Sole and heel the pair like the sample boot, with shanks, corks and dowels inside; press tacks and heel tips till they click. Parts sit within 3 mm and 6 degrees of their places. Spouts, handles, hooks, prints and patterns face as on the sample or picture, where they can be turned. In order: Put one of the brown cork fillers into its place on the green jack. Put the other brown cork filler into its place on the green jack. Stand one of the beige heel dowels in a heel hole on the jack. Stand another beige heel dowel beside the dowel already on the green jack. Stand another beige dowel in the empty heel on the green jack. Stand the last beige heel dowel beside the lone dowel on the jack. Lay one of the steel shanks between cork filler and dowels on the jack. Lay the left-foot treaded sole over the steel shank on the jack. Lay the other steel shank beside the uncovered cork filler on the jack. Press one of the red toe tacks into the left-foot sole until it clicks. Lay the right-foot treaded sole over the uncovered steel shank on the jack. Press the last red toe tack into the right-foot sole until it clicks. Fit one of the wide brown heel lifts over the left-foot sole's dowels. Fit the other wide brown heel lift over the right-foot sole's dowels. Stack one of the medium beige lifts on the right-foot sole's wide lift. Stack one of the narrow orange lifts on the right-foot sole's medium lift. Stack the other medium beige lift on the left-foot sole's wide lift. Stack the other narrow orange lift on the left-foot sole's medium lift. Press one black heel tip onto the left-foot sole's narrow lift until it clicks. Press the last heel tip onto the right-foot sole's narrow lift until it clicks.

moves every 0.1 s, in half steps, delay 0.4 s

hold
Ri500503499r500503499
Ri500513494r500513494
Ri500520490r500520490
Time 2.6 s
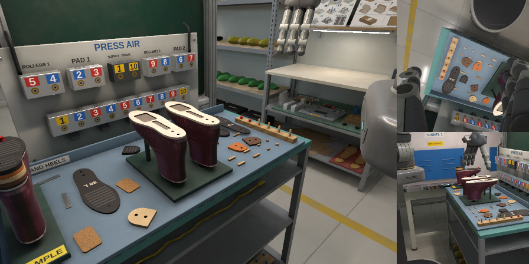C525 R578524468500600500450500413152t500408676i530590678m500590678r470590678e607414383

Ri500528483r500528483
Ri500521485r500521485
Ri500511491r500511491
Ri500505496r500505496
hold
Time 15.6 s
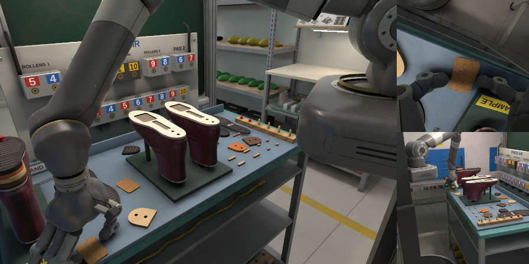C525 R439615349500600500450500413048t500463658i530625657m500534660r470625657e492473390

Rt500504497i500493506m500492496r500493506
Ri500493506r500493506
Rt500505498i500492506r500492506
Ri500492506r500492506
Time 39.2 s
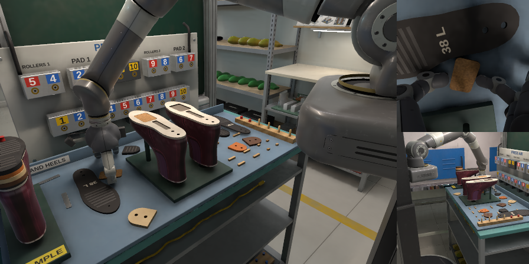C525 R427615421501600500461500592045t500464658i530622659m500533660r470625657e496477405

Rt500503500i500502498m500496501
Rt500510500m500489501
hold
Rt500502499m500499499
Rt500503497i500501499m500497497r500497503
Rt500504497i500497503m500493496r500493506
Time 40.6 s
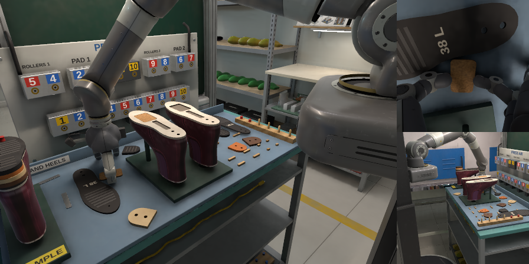C525 R427615421500600501461499592036t500469658i530617663m500528659r470617663e496477405

R503496496i500492505r500492505
R503494496i500493505r500492505
R502486498i500492505r500492505
R502478498496502499500i500494504r500492505
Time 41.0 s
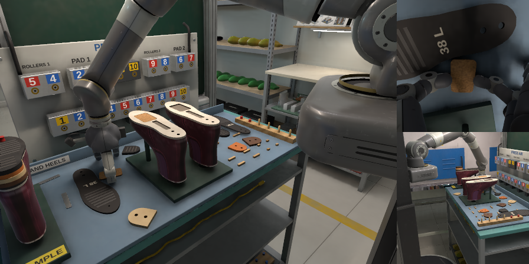C525 R427615421499600502461498592036t500469658i530614666m500528659r470613666e496477404

R500468502498504500500i500499500r500492504
R497460504500506500500i500499500
R497446504500510500500
R499434504498514498500i500496502r500496501
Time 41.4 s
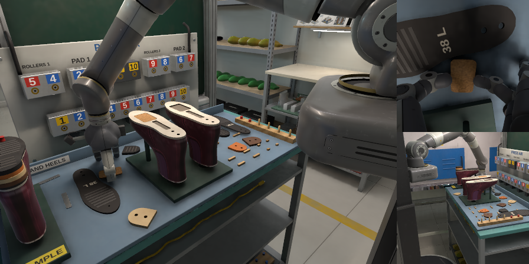C525 R427613421500600501461499592036t500469658i530607671m500528659r470605671e497475404

R500416510500518498500i500496502r500497501
R501404515500522500500e527444495
R505398517500526500500i500497501
R510400522500528500500
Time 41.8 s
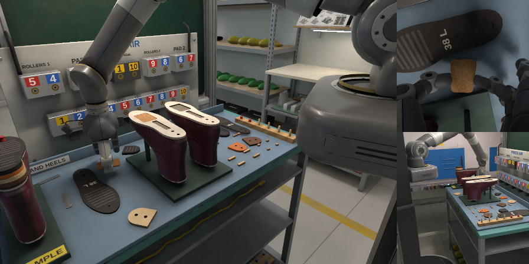C525 R427604421500600500466500594036t500469658i530603673m500528659r470597675e499469404

R516408524498526498500i500497501
R526418530498526498500i500497501
R542438535500528500500
R557458538500530500500
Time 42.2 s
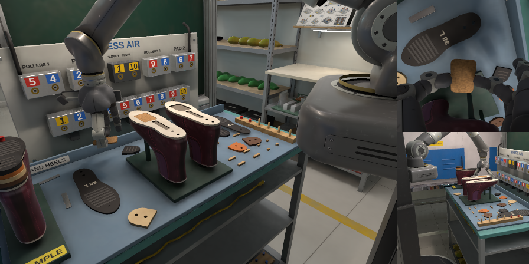C525 R427583424500600500482500598036t500469658i530599675m500528659r470594676e505456402

R573472542498536498500
R584480546498542498500
R592488548500544498500
R595492546500544500500
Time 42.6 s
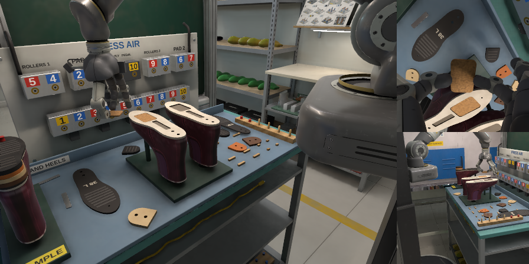C525 R433565431500600500504500600036t500469658i530595676m500528659r470594676e513445400

R595498544500544500500e547470508
R595502544500544498500
R590508541500542498500
R580514537500538498500
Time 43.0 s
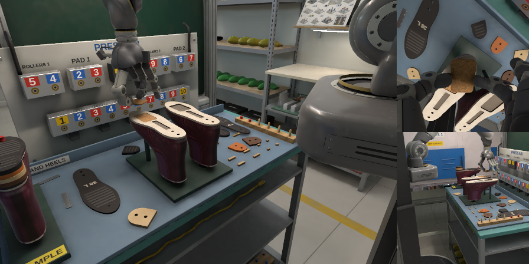C525 R452560441500600500534500594036t500469658i530595676m500528659r470594676e523436401

R563524529500528498500
R543532519500518500500
R522532511500510500500
R505522503
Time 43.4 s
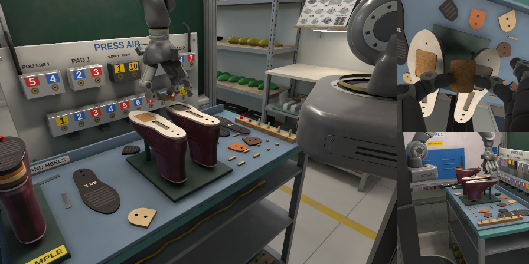C525 R472561451500600500564500577036t500469658i530595676m500528659r470594676e532429402

R500512500500500498500
hold
hold
hold
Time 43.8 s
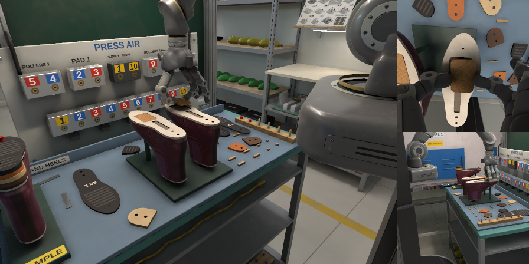C525 R483567455500600500576501565036t500469658i530595676m500528659r470594676e534430404

R497502493
R496504489
R498506491
R501506496
R502508500
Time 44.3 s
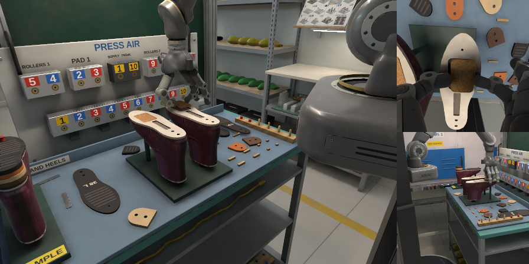C525 R483568455500600500576500565036t500469658i530595676m500528659r470594676e533431405

R500506500
hold
Rt500504499m500496499
Rt500501500m500499500
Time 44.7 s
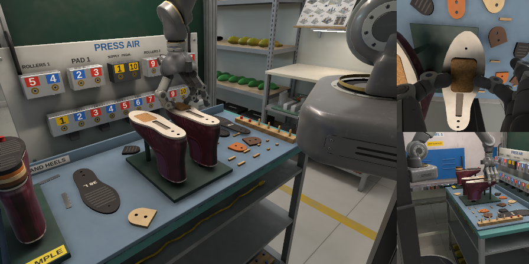C525 R482570454500600500576500565036t500469658i530595676m500528659r470594676e532431404

Rt500499500m500501500
Rt500497500m500502500
Rt500496500m500504500
Rt500495500i500511494m500504500r500511494
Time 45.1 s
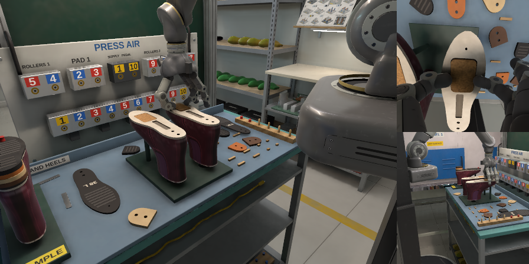C525 R482570454500600500576500565036t500469658i530595676m500528660r470594676e532431405

Rt500497500i500515492r500515492
hold
Ri500508496r500508495
Rr500504498
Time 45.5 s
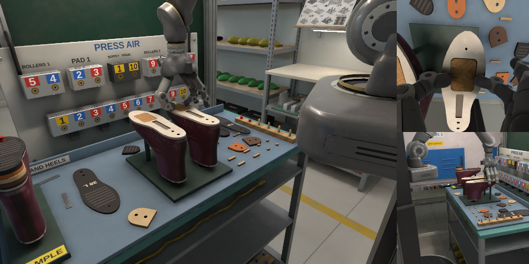C525 R482570454500600500576500565039t500467658i530595676m500530660r470594676e532431405

hold
hold
R502492500t500498502i500506495m500503502r500506496
R505480503i500509493r500510493
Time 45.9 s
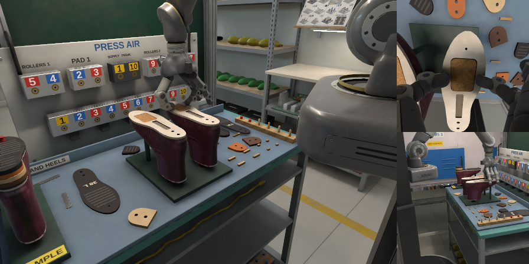C525 R482570454500600500576500565045t500465658i530610668m500533660r470609668e532431405

R519472508i500510492r500510492
R538474516i500508494r500507494
R559482529500500498500i500505496r500503497
R577492540t500504498i500503497m500496498r500505495
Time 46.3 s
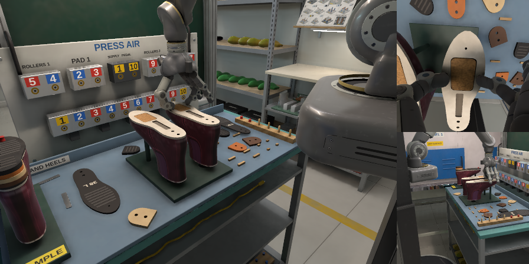C525 R483569454500600500576500565047t500464659i530614665m500534661r470614665e532431404

R589506543t500512498m500488498
R593514546502500498500
R591524543t500507499m500489500
R589528543t500504500m500495500e532506535
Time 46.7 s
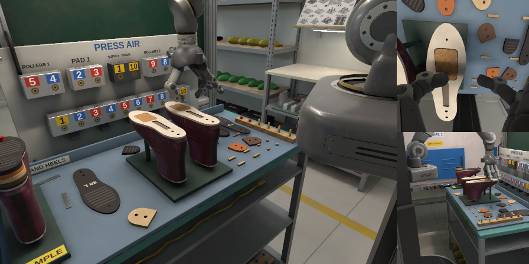C525 R493564459501600500576499565049t500463660i530624658m500535662r470620661e538427404

R591532543m500497500e533510539
R591534543502500498500t500502500e529512539
R587536542t500503500m500499500
R587536542t500500499i500499501m500497499r500505496
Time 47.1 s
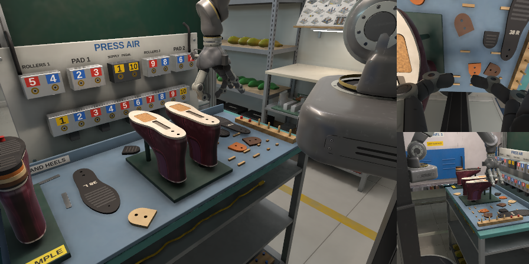C525 R513568468502600501576498565026t500473658i530624657m500523660r470619662e545426408

R589536543502500498500t500502499i500500501m500499500r500505495
R590538541i500499501m500498499r500504496
R586538540502502498500t500502500i500501500m500501500r500504496
R585540542r500503497
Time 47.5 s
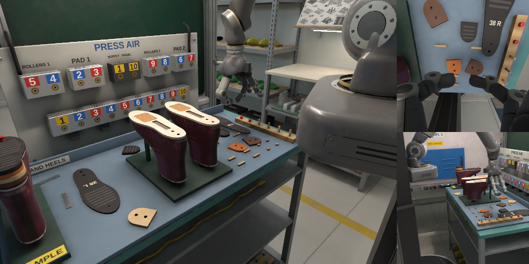C525 R533576478502600502575497566022t500475658i530625657m500521660r470619662e552429418

R583546542502500498500m500501501r500503497
R580550537503500496500
R563550529r500503497
R545548521r500503497
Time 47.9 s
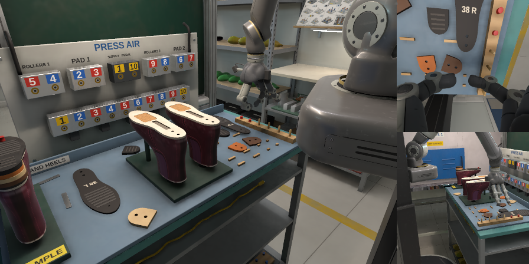C525 R553585488503600503576496565020t500477658i530625657m500520659r470620661e559435427

R524538511r500503497
R509526504
R502512500r500505496
hold
